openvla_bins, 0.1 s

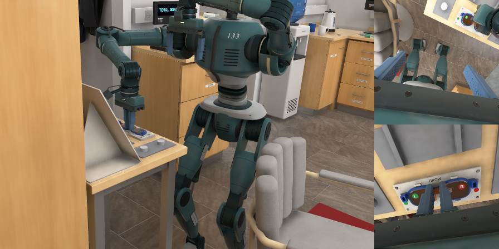R -211 5 1452, -5 93 36, -75 -28 60, 12. L -9 -244 1363, -5 93 36, -85 -23 48, 110. Base. Camera 564, 5 -93 -36

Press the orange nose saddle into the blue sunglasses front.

128 127 128 128 127 127 0 128 128 128 128 128 128 255 128 128 128
